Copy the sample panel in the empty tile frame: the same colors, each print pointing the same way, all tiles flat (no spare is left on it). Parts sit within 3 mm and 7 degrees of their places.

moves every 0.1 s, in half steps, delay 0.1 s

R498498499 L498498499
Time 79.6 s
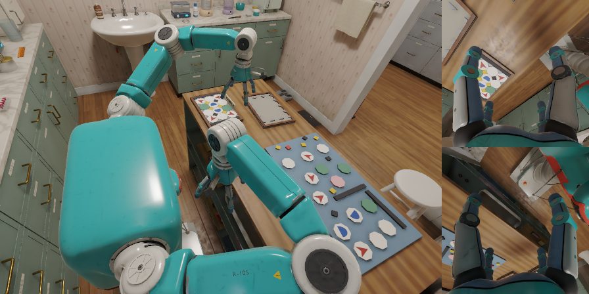C548 R507632331500600500463500593126t500427623i572500623m500572623r428500623e545592272 L523623440500600500537500407126t500573623i573500623m500427623r427500623e453581457

B500500502
B500500509
L498496499 B499500518
B499500528
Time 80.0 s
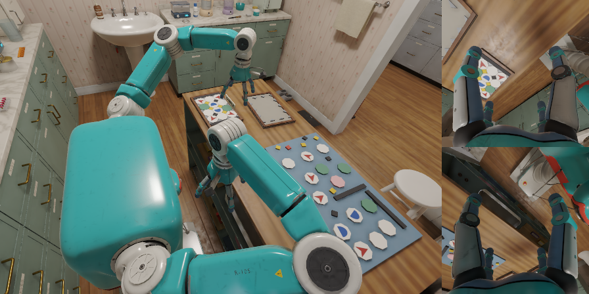C548 R507633332500600500462500592126t500427623i572500623m500572623r428500623e545592273 L522623441499600500539500408126t500573623i573500623m500427623r427500623e452581457

B499501536
L498498501 B499503543
B499504550
R499498502 L498498501 B498505557
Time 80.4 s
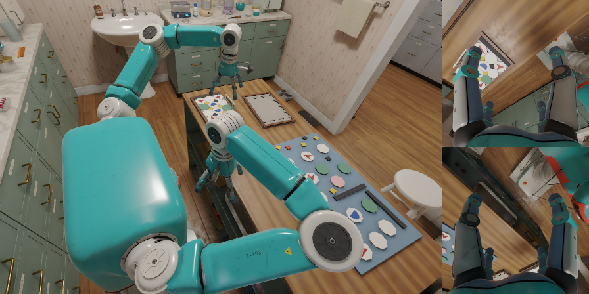C548 R506632339500600500452500587126t500427623i572500623m500572623r428500623e551592283 L508623449500600500549500413126t500573623i573500623m500427623r427500623e440581457

B498507562
B498509567
B498511572
L498498499 B498514576
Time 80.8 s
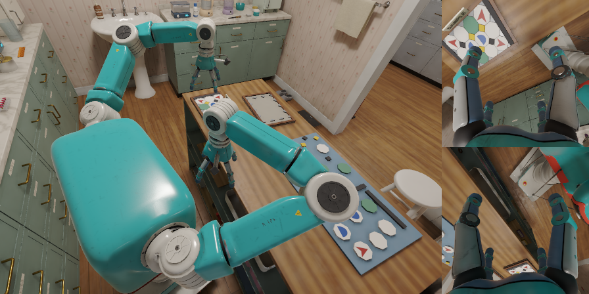C548 R503633351500600500436500577126t500427623i572500623m500572623r428500623e557592303 L485623459500600499564500424126t500573623i573500623m500427623r427500623e416581454

B499516579
L498498499 B499519582
R498498501 B500521582
B501524583
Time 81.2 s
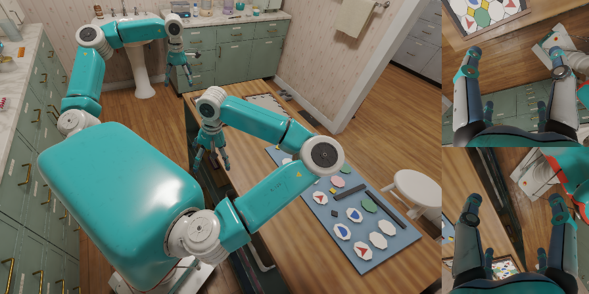C548 R497632363500600500420500560126t500427623i572500623m500572623r428500623e561592329 L454623464500600499580500440126t500573623i573500623m500427623r427500623e389581444

B502526579
B503529570
B502532564
L500496500 B502535555
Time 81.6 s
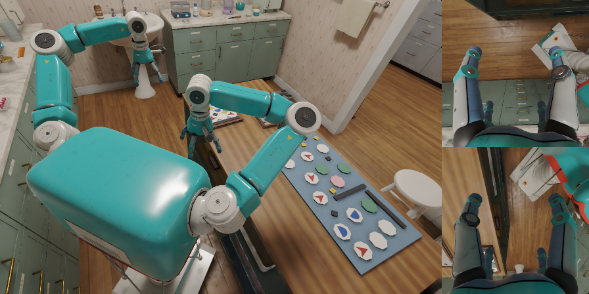C548 R487633377500600500407500537126t500427623i572500623m500572623r428500623e557592362 L419623463500600499593500464126t500573623i573500623m500427623r427500623e361581427

B501537554
B501539550
B501541542
B500543535
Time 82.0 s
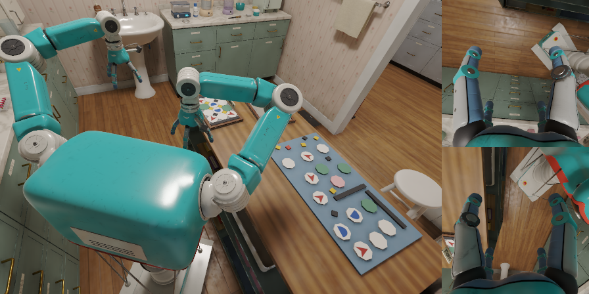C548 R479632386500600500402500520126t500427623i572500623m500572623r428500623e551592383 L397623459500600499598500481126t500573623i573500623m500427623r427500623e346581412

B500545525
B499546524
B499548514
L502500501 B499548508
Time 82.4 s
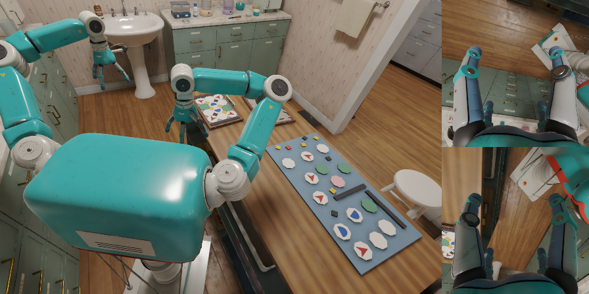C548 R474632390500600500401500511126t500427623i572500623m500572623r428500623e545592396 L387623455500600500599500489126t500573623i573500623m500427623r427500623e339581402

L502496499
R499496496
hold
hold
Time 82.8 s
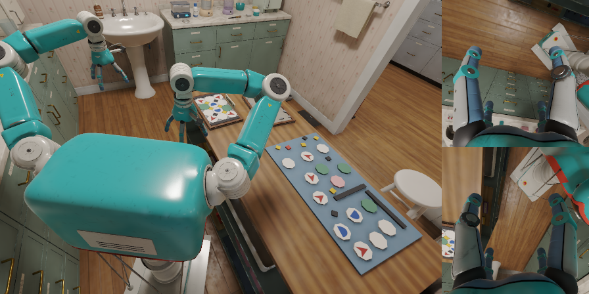C548 R474632390500600500400500510126t500427623i572500623m500572623r428500623e544592398 L385623455500600499600500490126t500573623i573500623m500427623r427500623e338581401

L501498498
hold
hold
hold
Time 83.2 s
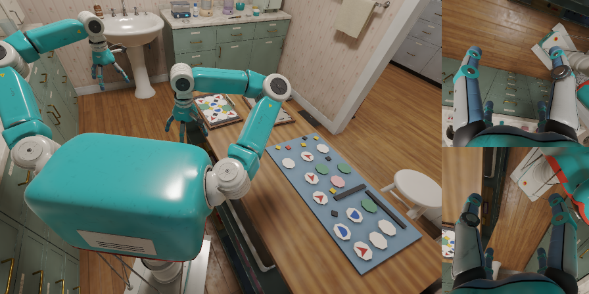C548 R474632390500600500401500510126t500427623i572500623m500572623r428500623e545592397 L386623455500600500600500490126t500573623i573500623m500427623r427500623e338581401

B500500500
B503500505
B509500521
L496498501 B516501531
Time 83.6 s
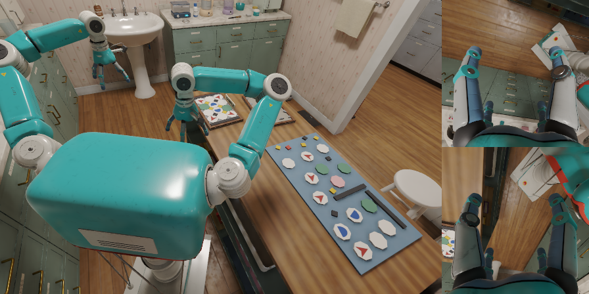C548 R474632392499600500400499508126t500427623i572500623m500572623r428500623e545592398 L384623456500600500600500492126t500573623i573500623m500427623r427500623e338581403

B523502530
B529503536
R500498500 L500498500 B535504543
B540506548
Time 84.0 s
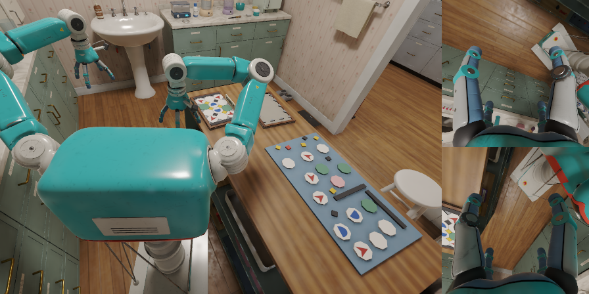C548 R464632408500600500400500493126t500427623i572500623m500572623r428500623e534592423 L366622457500600500600500507126t500573623i573500623m500427623r427500623e330581397

R498498501 B543508551
L501498498 B545510554
B546512554
B544514552
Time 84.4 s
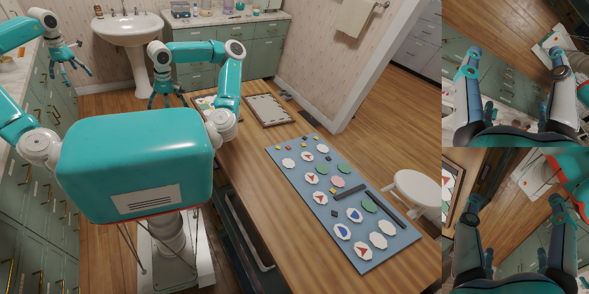C548 R447632432500600500404500472126t500427623i572500623m500572623r428500623e513592460 L340623457500600500596500529126t500573623i573500623m500427623r427500623e318581390

B541516548
B538518542
B533520534
B528522524
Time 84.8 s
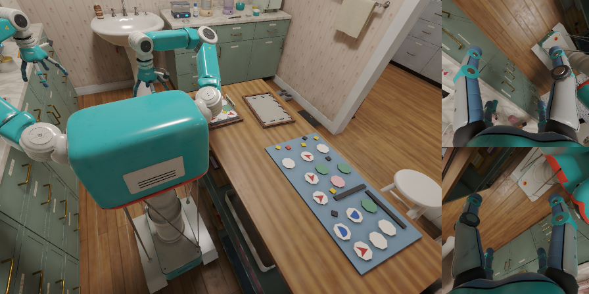C548 R426632450500600500412500452126t500427623i572500623m500572623r428500623e484592492 L317623453501600500588500548126t500573623i573500623m500427623r427500623e309581382

L502496499 B523523514
B516524504
B508526492
L506494495
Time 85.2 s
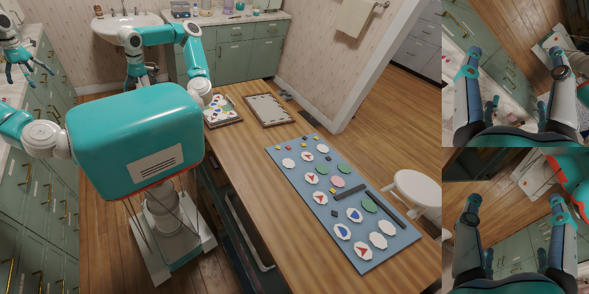C548 R416633457500600500417500444126t500427623i572500623m500572623r428500623e466592507 L306623451501600500583500556126t500573623i573500623m500427623r427500623e305581378

hold
R501498498
hold
hold
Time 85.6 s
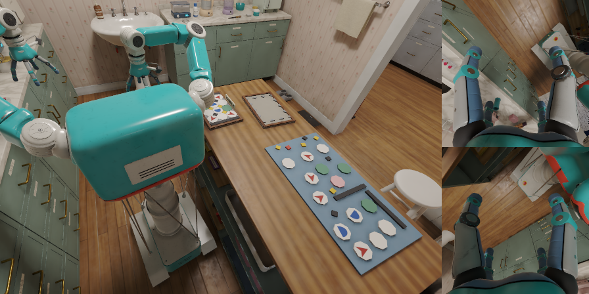C548 R419632457500600500415500447126t500427623i572500623m500572623r428500623e470592505 L309623454501600500585500553126t500573623i573500623m500427623r427500623e305581382

hold
hold
hold
hold
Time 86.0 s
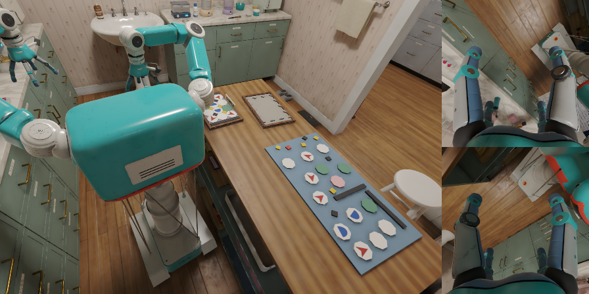C548 R418632456500600500415500447126t500427623i572500623m500572623r428500623e469592505 L309623453501600500584500554126t500573623i573500623m500427623r427500623e305581381

hold
B497500499
B489500497
B480501487
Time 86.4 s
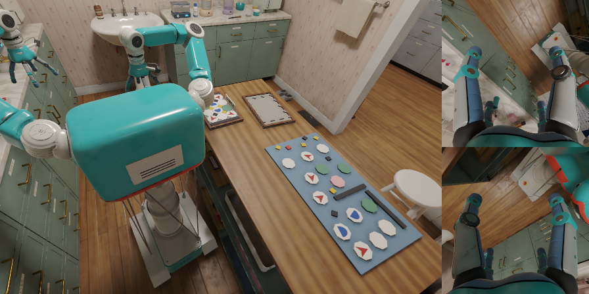C548 R418633456500600499416500445126t500427623i572500623m500572623r428500623e469592505 L308623450501600499583500555126t500573623i573500623m500427623r427500623e306581379

B469501488
B458498497
B449498492
B443498486
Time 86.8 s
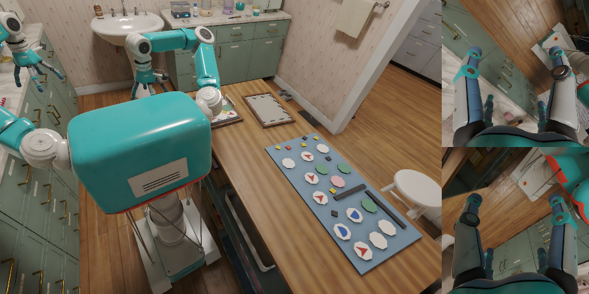C548 R429633442500600500414500450126t500427623i572500623m500572623r428500623e481592491 L320623442501600499586500551126t500573623i573500623m500427623r427500623e312581373

L504496499 B439498481
B437498478
L501498498 B438498476
B443498476
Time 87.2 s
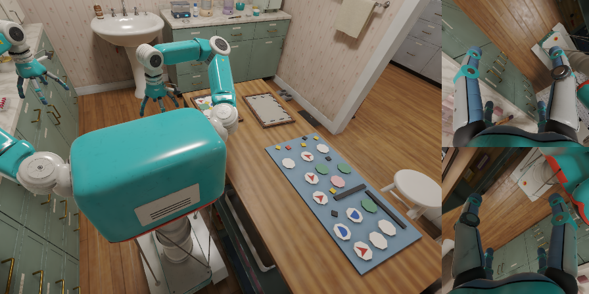C548 R445632418500600500412500453126t500427623i572500623m500572623r428500623e498592466 L336623423500600500588500547126t500573623i573500623m500427623r427500623e325581354

B449498476
B457497477
B467497479
R500498500 B478497479
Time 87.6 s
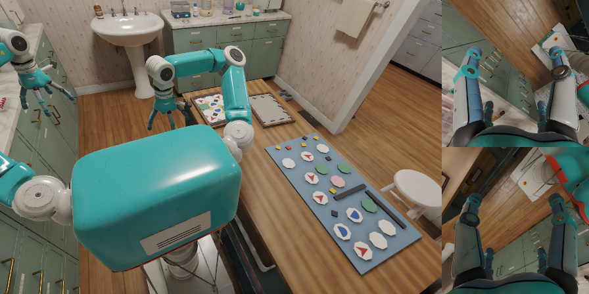C548 R457632400500600500410500456126t500427623i572500623m500572623r428500623e511592445 L347623408500600500589500545126t500573623i573500623m500427623r427500623e335581338

hold
L499498502
hold
hold
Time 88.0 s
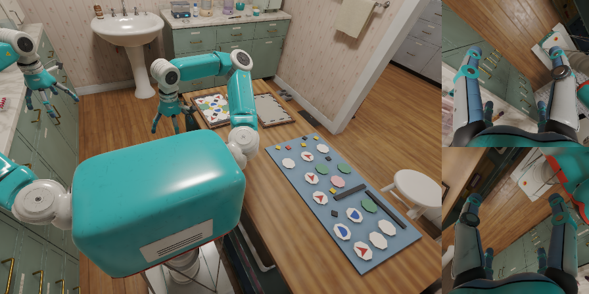C548 R460633397500600500409500459126t500427623i572500623m500572623r428500623e518592438 L351623409500600499591500542126t500573623i573500623m500427623r427500623e338581338

hold
hold
L499500502
hold
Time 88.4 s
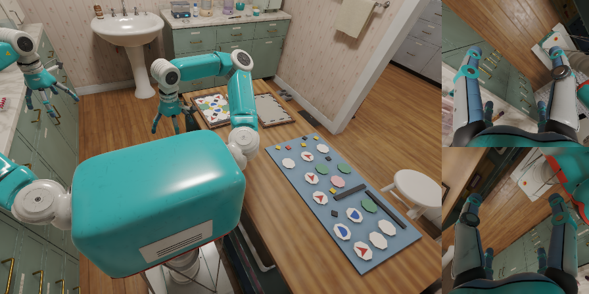C548 R461632397500600500409500459126t500427623i572500623m500572623r428500623e518592438 L352623409500600500591500541126t500573623i573500623m500427623r427500623e338581338

hold
B500500500
hold
R498496501496502501500
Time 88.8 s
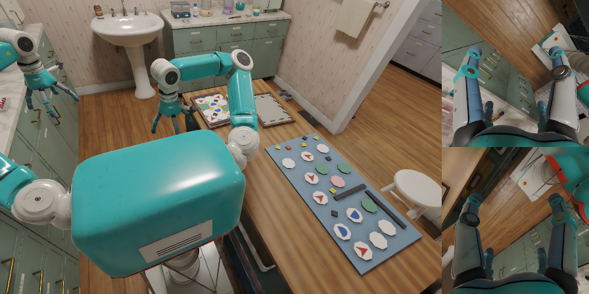C548 R461632397500600500409500459126t500427623i572500623m500572623r428500623e518592438 L352623409500600500591500541126t500573623i573500623m500427623r427500623e338581338

R495494503489504503500
R494492507484508506500e514526510
R493492510479510508500e517538513
R489490516474512509500e521544514
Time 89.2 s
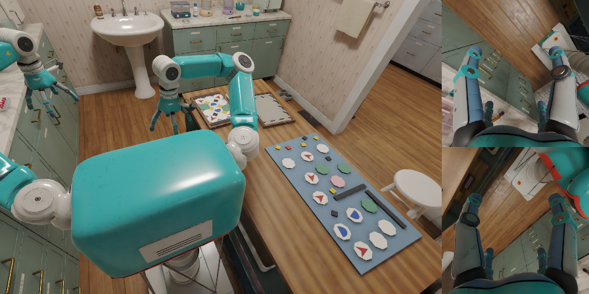C548 R459632398497599490407493463126t500427623i572500623m500572623r428500623e520595439 L352623409500600500591500541126t500573623i573500623m500427623r427500623e338581338

R487488521470514510500e525548514
R488486528465518513500e530556513
R491486537463522514500e540562512
R494486548460524515500e545562509
